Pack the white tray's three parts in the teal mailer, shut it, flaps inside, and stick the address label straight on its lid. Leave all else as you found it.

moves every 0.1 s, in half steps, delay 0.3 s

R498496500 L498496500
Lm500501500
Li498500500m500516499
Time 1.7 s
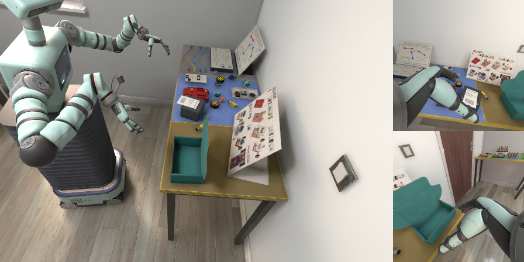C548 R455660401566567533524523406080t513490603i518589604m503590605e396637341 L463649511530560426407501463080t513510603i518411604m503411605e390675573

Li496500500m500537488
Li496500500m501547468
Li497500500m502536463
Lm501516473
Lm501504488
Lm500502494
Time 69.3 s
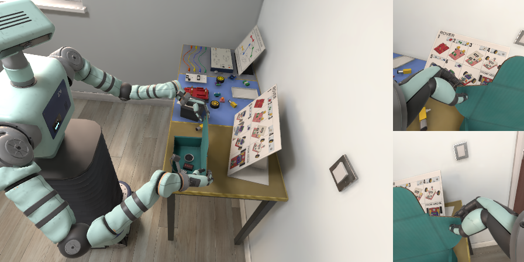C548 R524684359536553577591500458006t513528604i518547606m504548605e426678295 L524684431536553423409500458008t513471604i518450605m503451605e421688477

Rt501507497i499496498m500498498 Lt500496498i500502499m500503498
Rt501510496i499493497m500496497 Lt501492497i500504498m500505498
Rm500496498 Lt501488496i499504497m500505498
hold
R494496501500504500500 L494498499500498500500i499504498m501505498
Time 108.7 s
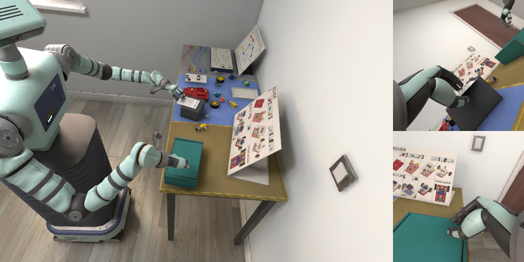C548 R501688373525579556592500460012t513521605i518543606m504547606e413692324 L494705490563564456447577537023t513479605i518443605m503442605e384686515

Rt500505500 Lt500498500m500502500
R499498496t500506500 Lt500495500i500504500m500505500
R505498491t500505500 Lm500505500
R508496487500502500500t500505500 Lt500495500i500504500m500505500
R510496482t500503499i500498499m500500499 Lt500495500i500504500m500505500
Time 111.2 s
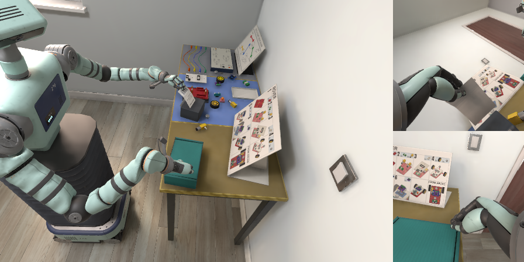C548 R506688367525579556591500458000t512533604i518540605m504541605e415690321 L495681481574547451461589525000t513463603i518454605m503456605e383688513

L493474394495496497500
L491482394495496497500
L491490394495494497500
Ri501500500 L492498392495494497500t501485493m501508495
Rt500504498 L492508392496494499500e540522444
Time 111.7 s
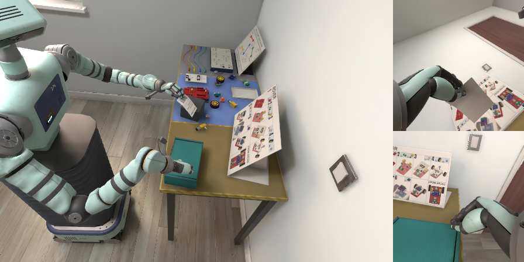C548 R506688367525579556591500458000t512533605i517540605m504541605e415690321 L495673453578542453463591519000t513463603i518454605m503456605e387687512

L490514392496496499500e532530429
Rt500503499i500501500 L491518394495496497500e520542412
L493524396495494497500e510546402
L493528398495494497500e501542395
L492530400496496499500
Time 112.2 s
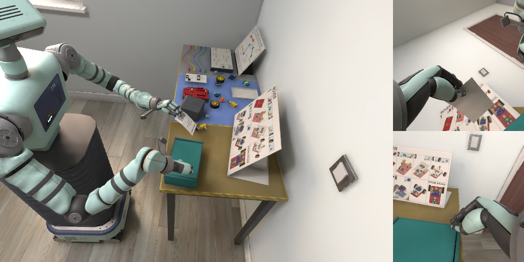C548 R506688367526579556591500458000t512533604i518540605m504541605e415689321 L494675423581538455464593513000t513463604i518455604m504456605e398692499

L492528414498496498500e496520414
L492522430498496498500e510504442
L495516452e515496467
L496510472498500500500
L498502488
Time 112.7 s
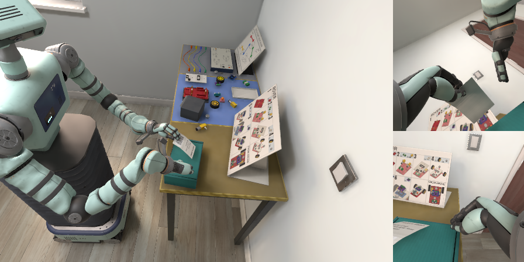C548 R506688367526579556591500458000t512533604i518540605m504541605e415689321 L493684396585534459466594507000t513463604i518455604m505456605e399702472

L498498498t502486494i499511495m500509495
hold
hold
hold
hold
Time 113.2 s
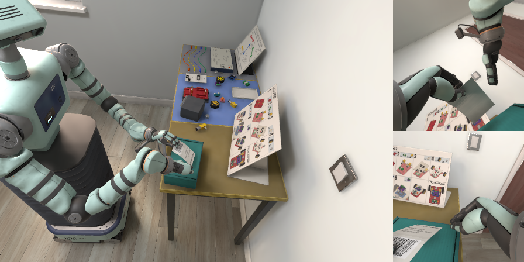C548 R506688367525579556591500458000t512533604i518540605m504541605e415689321 L493686391585533459466594506000t514463604i519455604m505456605e401702466

hold
R499496504 L499498504
hold
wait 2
R500498512 L507502503506496497500
R503500524 L513510504512492496500
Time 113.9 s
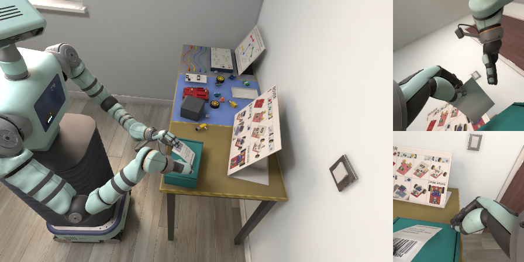C548 R506688367525579556591500458000t512533604i518540605m504541605e415689322 L493686391585533459466594506000t514463604i519455604m506456605e400702467

R507504535 L517514506514492496500
R509508545 L517518506514492498500m498510494
R512510557 L505520505511494505500
R516510566 L490522503506498511500
R514510569 L486522504504500516500m502507496
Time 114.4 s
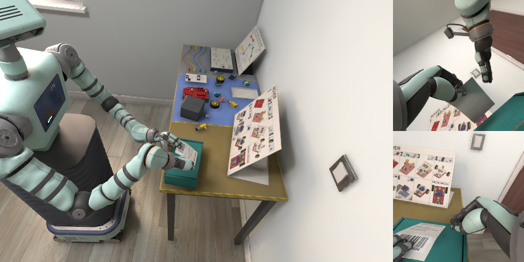C548 R507689372525579556591500458000t512533604i518540605m504541605e417689325 L496689392587534465468594511000t514463604i519455604m506456605e402701466

R514510567502498498500 L486522504503500520500
R513514559e516488530 L488522502503500522500
R509518547e516486516 L492520501503500524500
R505522532e514486502 L496514501505500523500
R503522518e508492501 L500508500505500520500
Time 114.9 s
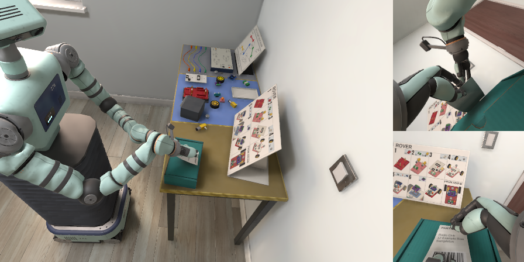C548 R512694391525579556591500459000t512533604i518540605m504541605e421688336 L495697393582548469455588516000t514463604i519455605m502458604e399703466

R499516510e503498504 L500502498502500516500
R499510506 L498500498501502510500
R498514502 L498498500501502504500
R498518500 L498496500500500502500
R498516500 Lt500486494
